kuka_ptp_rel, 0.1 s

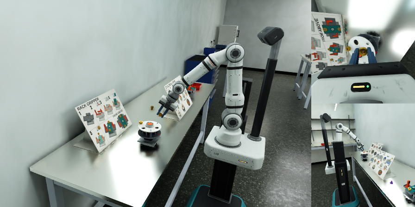R joints 75 2 133 -1 17 -90, 173 -430 172, 12 -46 -88, -24 85 -47, 24. Torso joints 484. Base. Camera 1376 111 763, -84 -40 -36, -45 89 4

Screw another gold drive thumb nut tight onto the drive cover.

PTP_REL {A1 -1.19, A2 1.44, A3 -2.18, A4 0.57, A5 3.23, A6 -7.51}
GRIP(0.0)
